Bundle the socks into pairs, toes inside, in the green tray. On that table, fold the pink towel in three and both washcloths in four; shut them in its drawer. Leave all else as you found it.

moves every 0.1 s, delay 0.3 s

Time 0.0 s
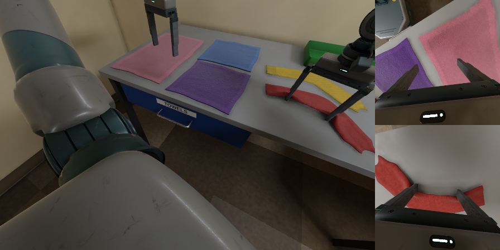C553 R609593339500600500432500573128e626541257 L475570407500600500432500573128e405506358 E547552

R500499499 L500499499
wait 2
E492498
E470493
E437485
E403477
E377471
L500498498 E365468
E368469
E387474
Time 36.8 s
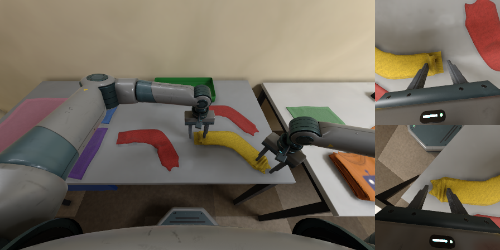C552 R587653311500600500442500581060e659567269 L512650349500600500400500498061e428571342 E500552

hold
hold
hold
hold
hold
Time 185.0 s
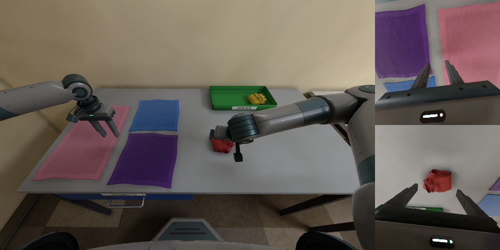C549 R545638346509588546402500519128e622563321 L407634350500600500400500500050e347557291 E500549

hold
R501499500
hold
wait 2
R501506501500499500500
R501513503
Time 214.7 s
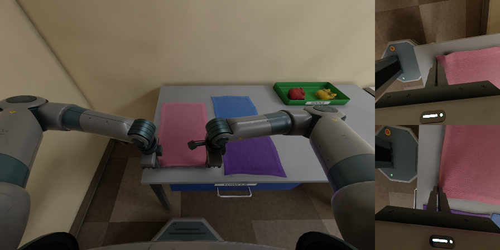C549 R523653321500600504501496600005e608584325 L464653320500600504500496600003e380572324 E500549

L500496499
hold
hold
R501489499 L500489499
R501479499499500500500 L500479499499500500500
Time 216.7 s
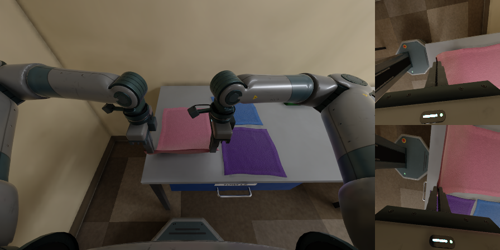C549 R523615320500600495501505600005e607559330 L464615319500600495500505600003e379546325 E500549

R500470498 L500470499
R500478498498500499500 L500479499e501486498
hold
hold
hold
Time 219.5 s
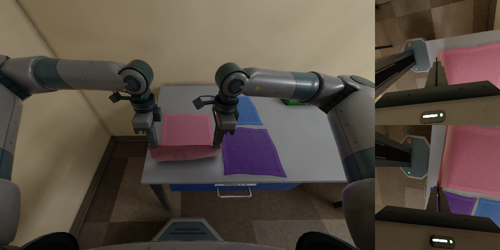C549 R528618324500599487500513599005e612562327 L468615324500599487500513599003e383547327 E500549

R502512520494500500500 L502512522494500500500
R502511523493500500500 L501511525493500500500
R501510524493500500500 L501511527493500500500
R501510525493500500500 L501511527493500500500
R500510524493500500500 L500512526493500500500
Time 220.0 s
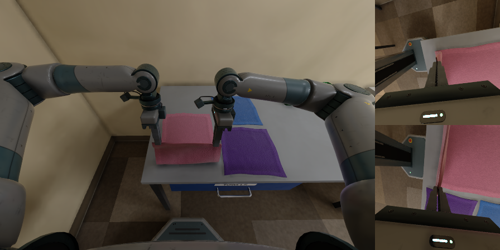C549 R529625332499598479500521598005e612567327 L469622332500598480500520598003e386553329 E500549

R500511523493500500500 L500512525493500500500
R500512521493500499500 L500513523493500500500e514508507
R500512521493500499500e485504507 L500513524493500500500
R500513520493500500500e484505507 L500513523492500500500
R500513520493500500500 L500514522492500500500
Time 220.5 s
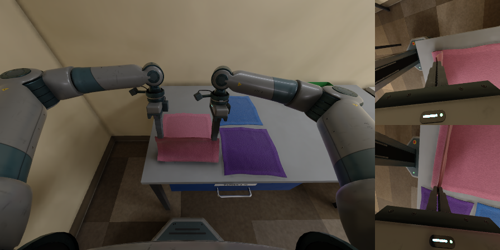C549 R529629342499595468500532595005e607570329 L469627344500595468500532595003e391557332 E500549

R500516517492500500500 L499517519492500500500
R500517516492500500500e479505508 L500519518493500500500
R500518515492500500500e478501509 L499521516492500500500
R500519515493500500500e477502509 L500522515492500500500
R500520513493500500500e476507508 L500523514492500500500
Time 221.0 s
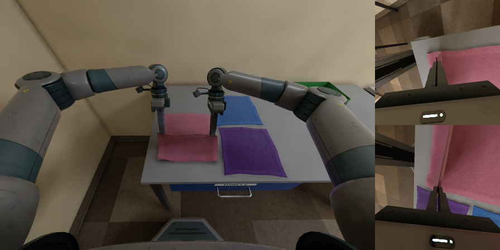C549 R529636351500590457500543590005e600572331 L469634353500590457500543590003e399562335 E500549

R500520512493500500500 L500522513493500500500
R500519509493500500500 L500521510493500500500
R500518508493500500500 L500520508493500500500
R500516506492500500500e473508506 L500519507493500500500
R500516505492499500500e470505507 L500518506492500501500
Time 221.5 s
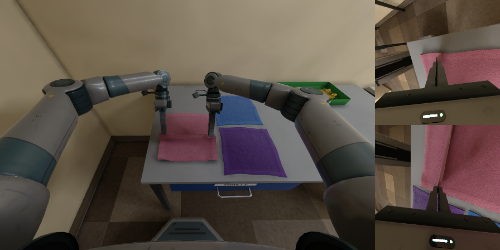C549 R529644357499585447500553585005e591575334 L469643359500585447500553585003e409569337 E500549

R500515505493499499500e470504506 L499517505492500501500
R500513504494500499500 L499516503493500500500
R500509502496500500500 L500510502495500500500
R500504500498500500500 L500505500
hold
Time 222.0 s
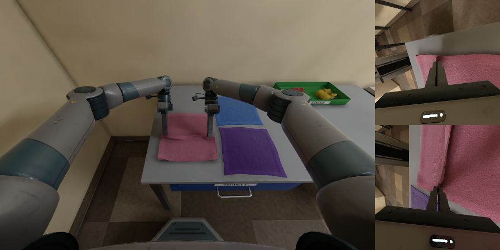C549 R529651359500578437500563578005e581578336 L469651362500578437500563578003e420576338 E500549

hold
hold
hold
R500499499500500500504 L500499499501500500510
R500498499500500500511 L500498499501500500513
R500496499 L500497498
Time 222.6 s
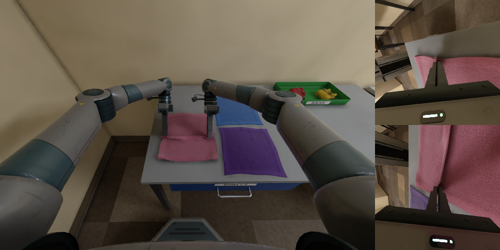C549 R529653360500577436500564577005e579579337 L469652363500576435500565576003e422578338 E500549

R500495499 L500495499
R500492500 L500492500
R500488502500500500503e494491503 L500488502500500500503
R500483505e491487505 L500484505
R500481509e487484506 L500481509
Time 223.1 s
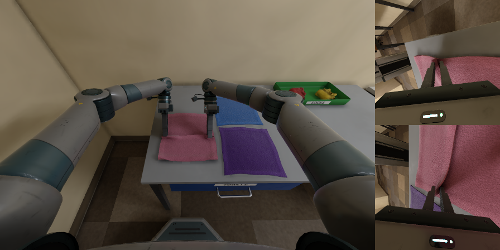C549 R529652360500577436500564577016e579578337 L469652363500577436500564577016e422577338 E500549

R500482511e484486506 L500482511
R500485513501500500504 L500485513501500500504
R500491515505500500500 L500491514505500500500
R500495517510500500503 L500495516510500500503
R500498519514500500500 L499498517514500500500
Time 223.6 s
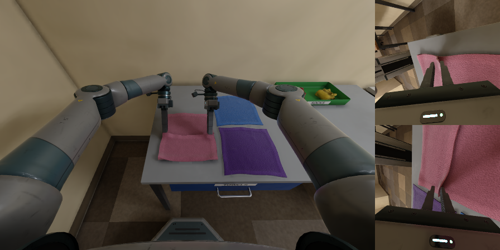C549 R529645363500577436500564577023e576572338 L469646367500577436500564577023e425573340 E500549

R500499521516500500503 L499498519516500500503
R500500524517500500500 L500499522516500500500
R500500527517500500503 L500500525516500500503
R500500530516500500500 L500501528516500500500e496489500
R500501533516500500500 L500501530517500500503
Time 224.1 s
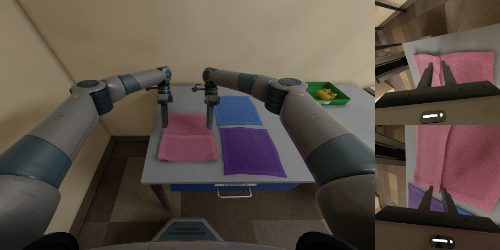C549 R529644371500586449500551586029e579567339 L469644374500586449500551586029e420569340 E500549

R499501536516500500500 L500501532517500500500
R499502538517500500505 L500502533516500500500
R499503540517500501500 L500503536516500500500
R500505542517500501503 L500504538516500500506
R500506545516500500500 L500505540517500500500
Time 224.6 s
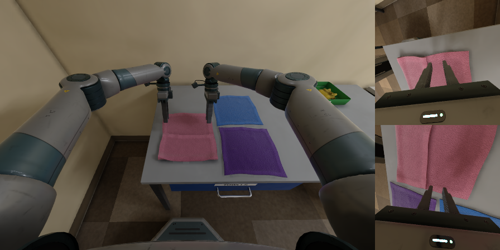C549 R529644386500595470500530595037e580563339 L469645387500596470500530596035e418564340 E500549

R500506544515500500500 L500506539516500500500
R499504531511500500500 L500504528512500500500
hold
R500500504
hold
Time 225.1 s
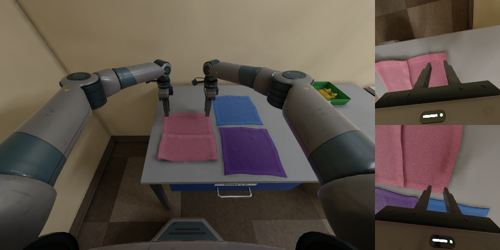C549 R529647404500600492500508600040e576563340 L469647403500600492500508600041e420565340 E500549

hold
hold
hold
hold
R500498498
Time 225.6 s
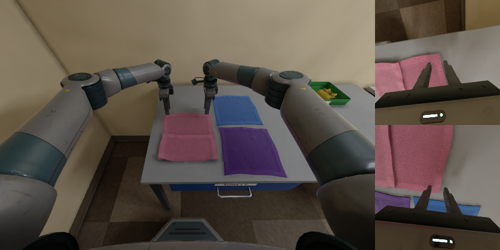C549 R529647407500600496500504600040e576564340 L470647406500600496500504600041e419565340 E500549

hold
hold
R500499498
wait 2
R500505498 L500505499e509502502
R500510498 L500511499
R500514498 L500514499
R500514499 L500514498
R500512500 L500512498
R500510499 L500510498
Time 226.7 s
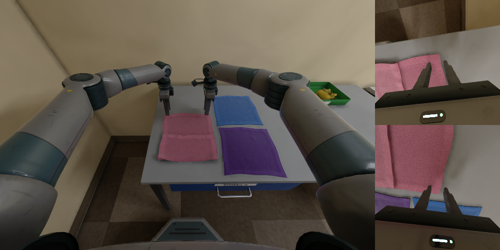C549 R529651406500600495500505600040e576565339 L470651406500600496500504600041e420566340 E500549

R500508498 L500508499
R500506498 L500506499
R500504499 L500505499
R500503499
L500502499
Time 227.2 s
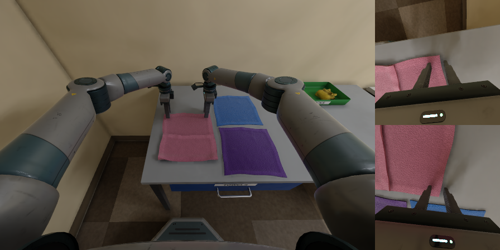C549 R529655406500600496500504600040e575568339 L470656406500600496500504600041e421569340 E500549

hold
hold
hold
R500500497500500500495 L499500497500500500494
R500500496500500500489 L499500496500500500488
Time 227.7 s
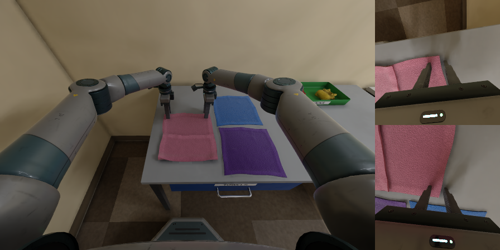C549 R529656407500600496500504600040e574569339 L470656406500600496500504600041e422569340 E500549

R500500495 L499500495499500500500
R501501495500500500493 L500501495499500500493
R501500495499500500500 L500501494
R501501494499500500494 L500501494499500500496
R500500494498500500500 L500500494
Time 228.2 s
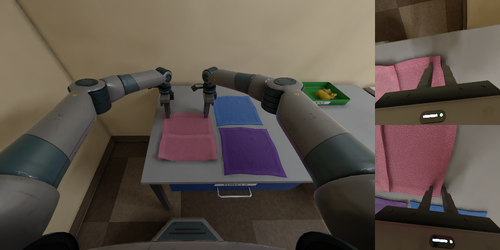C549 R529656406500600495500505600023e575569339 L470656405500600495500505600022e421569340 E500549

R500501494498500500495 L500501494498500500493
R501500494498500500500 L500501494498500500500
R501501494498500500500 L499501495498500500500
hold
L499501496
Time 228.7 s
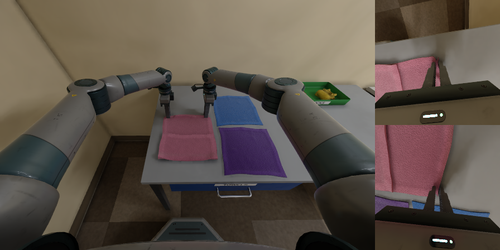C549 R529656404500600493500507600012e575569339 L470656403500600493500507600012e421569340 E500549

L499501497499500501500
R500500498500500500494 L499501497499500501494
R500500498500500500494 L500501498499500501494
L499501498500500500495
hold
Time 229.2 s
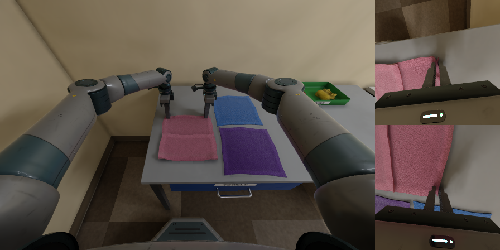C549 R529656403499600492500508600005e575569339 L470656403500600492500508600010e422570340 E500549

L499501498
hold
hold
hold
hold
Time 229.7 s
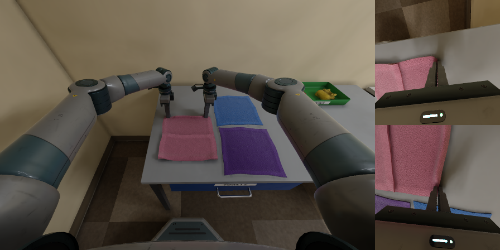C549 R529656403499600492500508600005e575569339 L470656403500600492500508600004e421570340 E500549

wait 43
R501492498502500500500 L499492497502500500500
R501482496504500500500 L499482496504500500500
R501473494505500500500 L499473494505500500500
R501469491506500500500 L500469491506500500500e481480499
R501470488506500500500 L500470488506500500500
R501472485506500500500 L500472486505500500500
R501473483505500500500e520479496 L500473483505500500500
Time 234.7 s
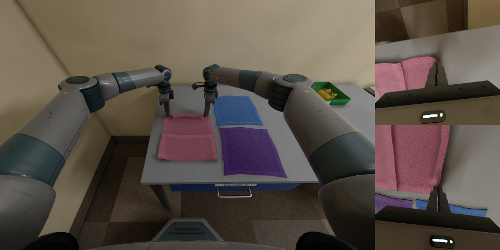C549 R529649402500600497500503600005e582564338 L470649401500600497500503600003e415565339 E500549

R501474481505500500500e519480496 L500474481505500500500
R500475478505500500500 L500475478506500500500
R500477476506500500500 L500477476506500500500
R501478474506500500500 L500478474506500500500
R501480472505500500500 L501480472505500500500e482487493
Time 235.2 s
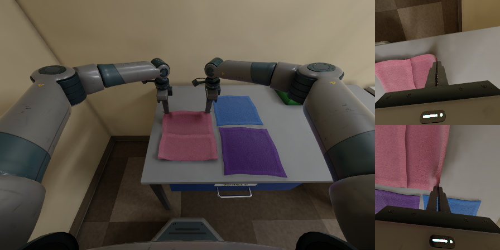C549 R529637395500600506500494600005e593554336 L470637394500600506500494600003e404556337 E500549

R501483470505500500500 L501483471505500500500e483488493
R501485469505500500500 L500485469505500500500e484489493
R501488467505500500500 L500488468505500500500e485492493
R501489466505500500500 L500489467505500500500e486492493
R500491465505500500500 L501491466505500500500
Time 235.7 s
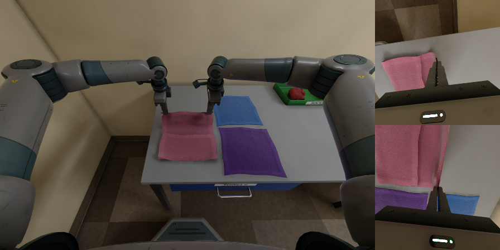C549 R529631384500599515500485599004e602549332 L470631383500599515500485599003e395552334 E500549

R501493466506500500500 L500493466506500501500
R501496465506500500500 L501496465506500501500
R501499465505500500500 L500499465506500500500
R501501465505500500500 L501502465505500500500
R500504465505500500495 L500504466505500500500
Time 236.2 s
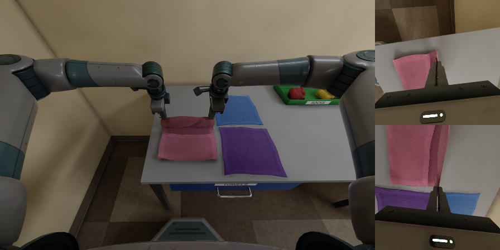C549 R529626370500597523500477597004e609545329 L470626370500597523500477597003e389548331 E500549

R500506466505500500500 L501506467505500500500
R501508467505500500500 L500508468506500500500
R501510469506500500500 L501510469506500500500
R500512470506500500500 L500512470505500500500
R500514472506500500500 L501514472505500500500
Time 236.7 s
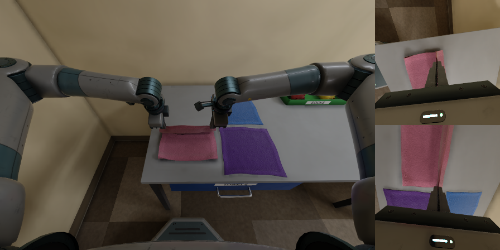C549 R530628356500595531500469595003e612547327 L470628356500595531500469595003e387550329 E500549

R500516473506500500500e495515504 L500516473505500500500
R500518476506500500500 L500518476506500500500e508517503
R500520478506500500500 L500520478506500501500
R500521481506500500500 L501521481506500501500
R500522483506500500500 L501522483506500500500
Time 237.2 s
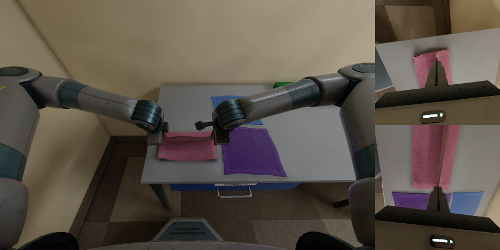C549 R530635345500592539500461592003e611553328 L470635344500592539500461592003e388556330 E500549

R500523486506500500500 L501523486506500500500
R500523488506500500500 L500524488506500500500
R500524491506500500500 L500524491506500500500
R500523493506500500500 L500523494506500500500
R500517496505500500500 L500516496
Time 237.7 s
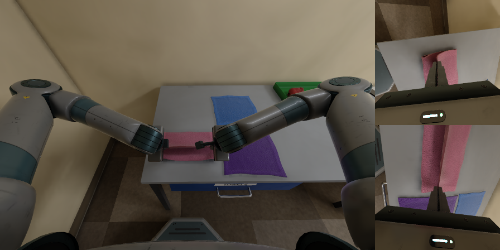C549 R530645338500588547500453588003e608565329 L470645338500588547500453588003e392567331 E500549

hold
L500502499
hold
hold
hold
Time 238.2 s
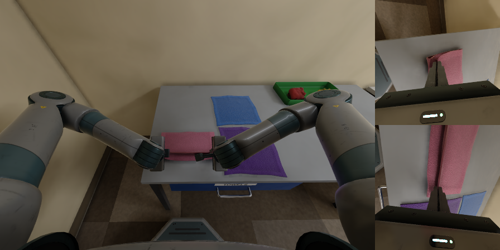C549 R530651337500586552500448586003e607573329 L470651337500586551500449586003e393574331 E500549

hold
hold
R500499500
R500499501
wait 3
R500499497499500500500e499495501 L500499497
R500499494 L500499494499500500500
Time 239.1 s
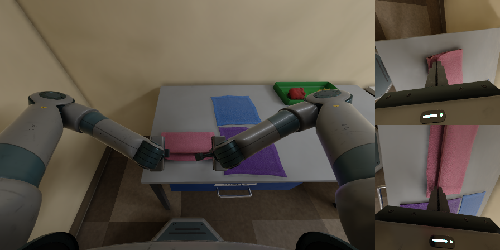C549 R530651337500586552500448586003e607572329 L470651337500586551500449586003e393574331 E500549

R500499493498500500500 L500499493498500500500
R500499493497500500510 L500500493497500500506
R501499495498500500506 L500499495
R501498497499500500513 L500498497499500500508
R500497497 L500497498
R500496497499500500500 L500495498499500500500
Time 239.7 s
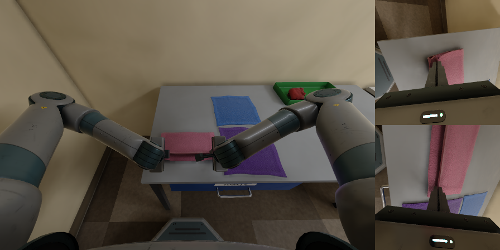C549 R530651335500587549500451587013e607571329 L470652335500587549500451587008e393574331 E500549

R500493496497500500500 L500493496497500500500
R500490495494500500504 L500490495494500500505
R500487494492500500500 L500487493492500500500
R500484492491501500500 L500484492491500500500
R500483491491501500500 L500483490491500500500e495479501
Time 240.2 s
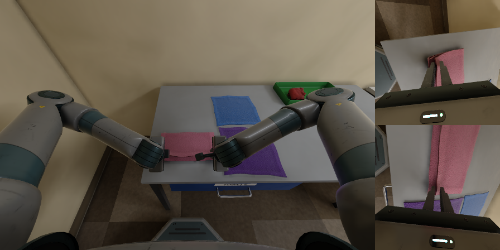C549 R530650334500588547500453588020e608569329 L470650334500588547500453588021e393572331 E500549

R500483489491500500507 L500483489491500500506e496479501
R500484489490500500500 L500484489489500500500e495478500
R500486488488500499504 L500486489487500500505
R500487488486500500500 L500487488486500500500
R500488487485500500505 L500488486486500500504
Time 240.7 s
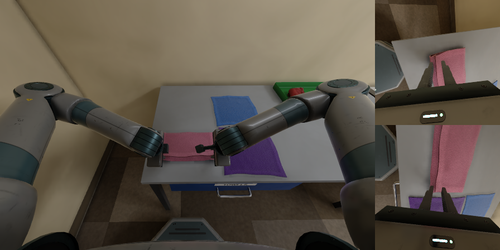C549 R530644331500594535501465594027e610561329 L470644330500594535500465594027e391564331 E500549

R499488485485500500500 L500488485485500500500
R500488484485500500504 L501488484485500499505
R500489483485500500500 L501489484485500499500
R500490484486500500500 L501490484486500500500
R499493488490500500500e502494500 L500493488490500500500
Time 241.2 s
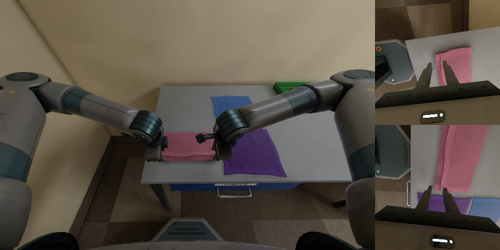C549 R530638326500599516500484599040e612555328 L470639325499599515501485599041e388557330 E500549

Re500495500
R500498497498500500500
hold
hold
hold
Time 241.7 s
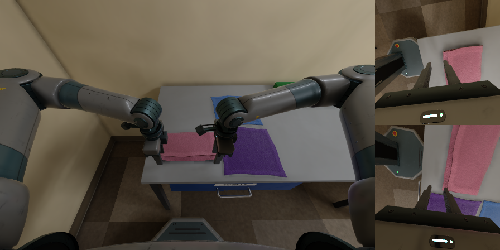C549 R529635321500600500501500600040e612553327 L470636321500600500500500600041e387556330 E500549

hold
R500500499
hold
R501501499
R501500499
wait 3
B500497500
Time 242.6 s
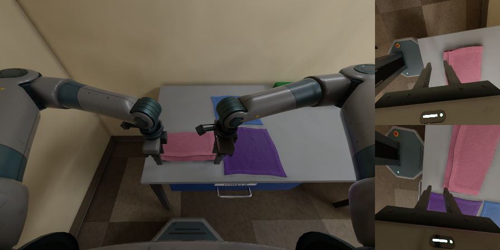C549 R530636321500600500500500600040e613553327 L470636321500600500500500600041e387556330 E500549

B501490500
B503479501
L503499499 B505468501
B507457501
B508448500
B509441501
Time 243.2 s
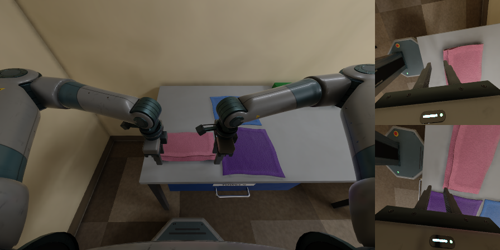C549 R531635321500600500500500600040e617553328 L471636321501600500500500600041e391556330 E500549

B509437501
B510434501
B510433501
B510433501
B509436501
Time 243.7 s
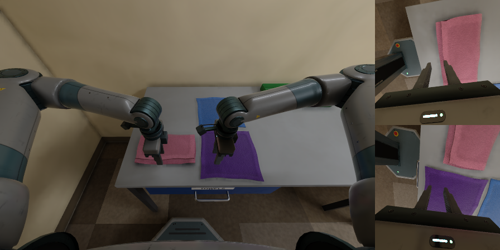C549 R530636321500600500500500600040e616553328 L470636321500600500500500600041e391556330 E500549

B508441500
B508447500
B507455501
B505465501
B503476500
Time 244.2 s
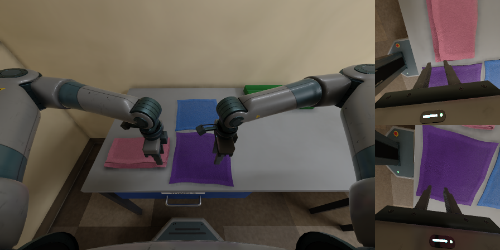C549 R529636321499600500500500600040e615553327 L470636320500600500500500600041e389556330 E500549

B502487500
hold
hold
hold
hold
